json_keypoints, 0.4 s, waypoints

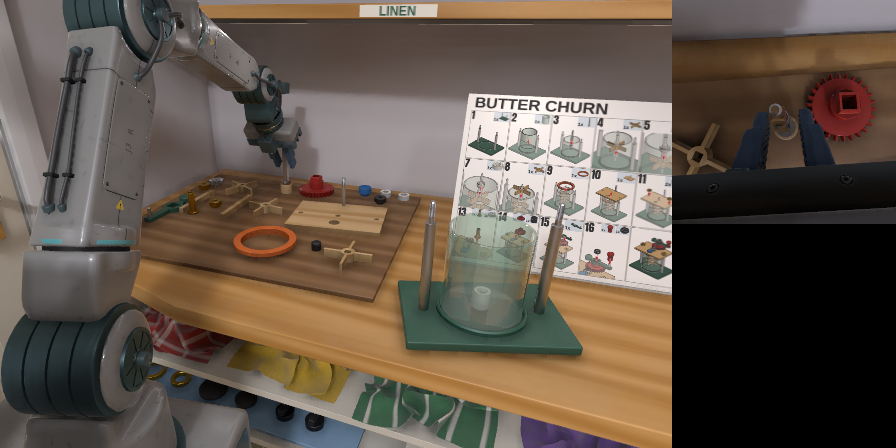R 715 -26 86, 54 -8 -84, -13 -99 1, 26. Base. Camera -259 -333 390, 89 17 -42, 19 -98 0
{"arm": {"points": [649.7, -16.6, 186.0, 717.7, -3.4, 85.3, 711.8, -48.8, 85.8]}, "base": [0.0, 0.0, 0.000]}

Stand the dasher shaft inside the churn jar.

{"arm": {"points": [650.2, -17.0, 192.0, 716.1, -16.0, 91.3, 713.8, -35.8, 91.5]}, "base": [0.1, 0.0, 0.000]}
